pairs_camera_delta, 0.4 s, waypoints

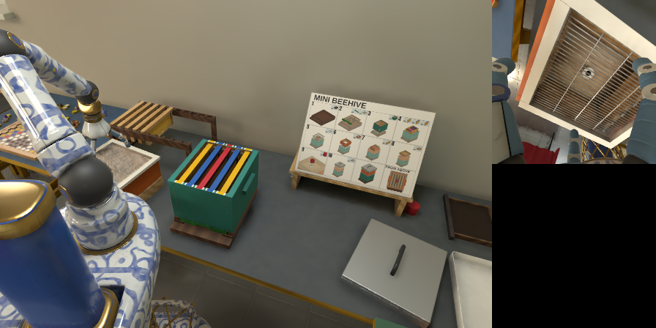R -538 -44 1181, -9 75 65, 87 38 -32, 142, tips 0 -93 140, 80 46 140, -81 47 140. Base. Camera 884, 0 -78 -62

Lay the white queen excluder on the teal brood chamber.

position x=+0 y=+2 z=+3 rotation rx=+0.3 ry=-0.2 rz=+0.2 thumb thumb_x=+0 thumb_y=+0 thumb_z=+0 index index_x=+0 index_y=+0 index_z=-1 middle middle_x=+1 middle_y=-1 middle_z=+0 | base forward=+0 left=+0 turn_left=+0.0
